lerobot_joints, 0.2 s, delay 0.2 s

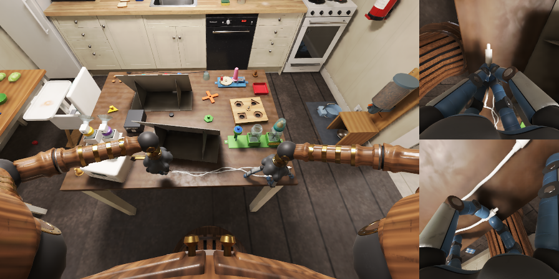R joints 65 73 -135 112 53 -57 -115, 464 -312 9, 0 2 -100, -100 1 0, 6, tips 0 -12 163, 130 0 170, 0 13 163, -117 0 176. L joints 65 64 -123 119 -130 77 111, 470 234 69, 0 0 -100, 70 71 0, 1, tips 0 11 182, 10 0 184, 0 -9 183, -9 1 183. Torso joints 588. Base. Head 0 57. Camera 105 0 939, 54 0 -84, 0 -100 0
{"right_j1.pos": 64.9, "right_j2.pos": 73.3, "right_j3.pos": -134.8, "right_j4.pos": 111.6, "right_j5.pos": 53.1, "right_j6.pos": -57.5, "right_j7.pos": -115.1, "right_grip.pos": 3, "right_thumb_x.pos": 0.0, "right_thumb_y.pos": -12.1, "right_thumb_z.pos": 162.9, "right_index_x.pos": 130.2, "right_index_y.pos": -0.3, "right_index_z.pos": 170.3, "right_middle_x.pos": 0.0, "right_middle_y.pos": 13.1, "right_middle_z.pos": 162.9, "right_ring_x.pos": -117.4, "right_ring_y.pos": 0.1, "right_ring_z.pos": 176.0, "left_j1.pos": 65.4, "left_j2.pos": 64.1, "left_j3.pos": -123.3, "left_j4.pos": 118.7, "left_j5.pos": -129.7, "left_j6.pos": 76.9, "left_j7.pos": 111.2, "left_grip.pos": 1, "left_thumb_x.pos": 0.0, "left_thumb_y.pos": 11.2, "left_thumb_z.pos": 182.3, "left_index_x.pos": 9.9, "left_index_y.pos": 0.4, "left_index_z.pos": 183.6, "left_middle_x.pos": 0.0, "left_middle_y.pos": -9.3, "left_middle_z.pos": 183.5, "left_ring_x.pos": -9.4, "left_ring_y.pos": 0.9, "left_ring_z.pos": 183.5, "t1.pos": 588.4, "forward.pos": 0.0, "left.pos": 0.0, "turn_left.pos": 0.0, "pan.pos": 0.0, "tilt.pos": 57.2}

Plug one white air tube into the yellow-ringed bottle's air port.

{"right_j1.pos": 63.5, "right_j2.pos": 72.5, "right_j3.pos": -135.0, "right_j4.pos": 111.2, "right_j5.pos": 51.6, "right_j6.pos": -59.4, "right_j7.pos": -113.2, "right_grip.pos": 4, "right_thumb_x.pos": 0.0, "right_thumb_y.pos": -13.1, "right_thumb_z.pos": 162.9, "right_index_x.pos": 129.6, "right_index_y.pos": -0.3, "right_index_z.pos": 170.8, "right_middle_x.pos": 0.0, "right_middle_y.pos": 14.6, "right_middle_z.pos": 163.0, "right_ring_x.pos": -116.4, "right_ring_y.pos": -0.3, "right_ring_z.pos": 176.6, "left_j1.pos": 65.4, "left_j2.pos": 64.2, "left_j3.pos": -123.2, "left_j4.pos": 118.6, "left_j5.pos": -129.6, "left_j6.pos": 76.9, "left_j7.pos": 111.1, "left_grip.pos": 0, "left_thumb_x.pos": 0.0, "left_thumb_y.pos": -8.0, "left_thumb_z.pos": 171.5, "left_index_x.pos": -18.3, "left_index_y.pos": -0.4, "left_index_z.pos": 168.3, "left_middle_x.pos": 0.1, "left_middle_y.pos": 17.4, "left_middle_z.pos": 168.8, "left_ring_x.pos": 17.8, "left_ring_y.pos": -0.2, "left_ring_z.pos": 168.9, "t1.pos": 587.9, "forward.pos": 0.0, "left.pos": -0.1, "turn_left.pos": 0.0, "pan.pos": -0.1, "tilt.pos": 57.3}
